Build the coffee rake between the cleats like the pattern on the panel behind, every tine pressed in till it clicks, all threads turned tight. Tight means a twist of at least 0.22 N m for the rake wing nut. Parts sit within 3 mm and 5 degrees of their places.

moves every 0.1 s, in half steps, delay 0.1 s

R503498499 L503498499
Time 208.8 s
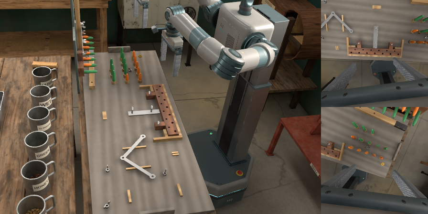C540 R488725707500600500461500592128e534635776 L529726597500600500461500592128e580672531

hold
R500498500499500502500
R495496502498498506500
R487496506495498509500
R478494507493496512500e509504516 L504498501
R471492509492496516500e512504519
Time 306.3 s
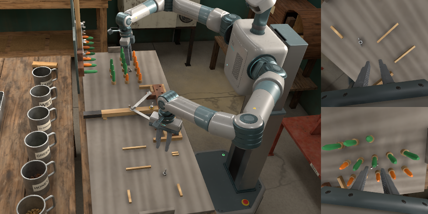C540 R477780685514599498512500599042e529707746 L527778510500600501406499534030e595694461

L525510370498484500500
L518506408498488500500
hold
hold
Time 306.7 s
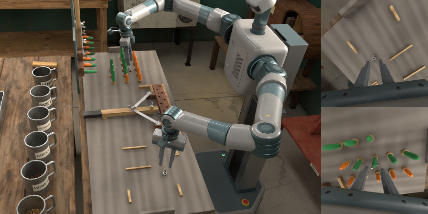C540 R477780685514599498512500599042e529707745 L530780493500600501404500527030e606697457

hold
hold
hold
hold
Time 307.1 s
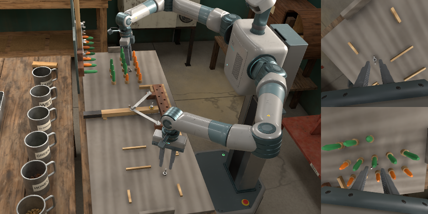C540 R477780685514599498512500599042e529707745 L530780493500600500404500526030e606697457

hold
L502498502
hold
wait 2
R506522499502500513500
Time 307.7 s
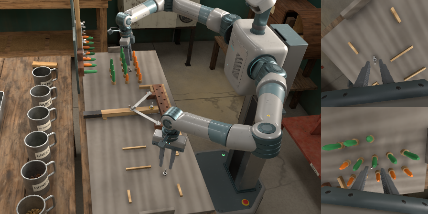C540 R477780685514599498512500599042e529707745 L530780493500600500404500527030e606697457

R510544500502500523500
R514560500502500525500
R510556502501500518500 L502498502
R506552501500500510500
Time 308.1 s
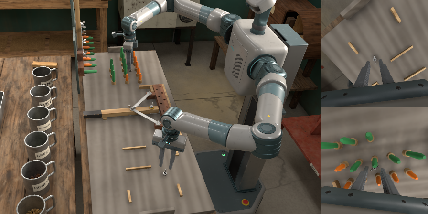C540 R478788685502600500513500599042e532710749 L530780493500600500404500527030e606697457

R502546500
R502532500
hold
hold
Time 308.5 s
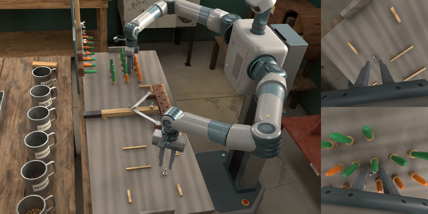C540 R478794685500600500513500599042e533713749 L530780493500600500404500527030e606697457

R504498501500500500460
R502498500500500500460
R502498500500500500460
hold
